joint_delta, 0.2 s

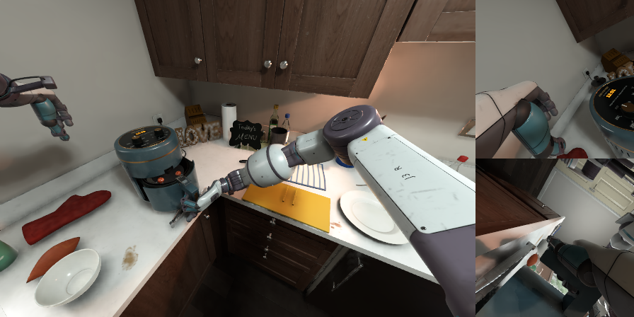R joints 103 13 -134 85 -141 -58 125, 582 237 1033, 21 98 1, -97 21 -8, 0, tips 84 120 95, 31 57 106, 9 42 98. L joints 15 108 4 120 61 -66 72, 599 549 1331, 21 13 -97, -82 -51 -25, 49, tips 22 -23 153, 30 -93 154, 6 -93 154. Torso joints 551. Base. Head 0 36. Camera 139 -1 1547, 81 0 -59, 0 -100 0

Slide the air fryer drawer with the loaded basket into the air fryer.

R485469515446502493496500t502496503i500501498m499502486 L503498497501499500499499t500500500i500500500m500500500 B500500500
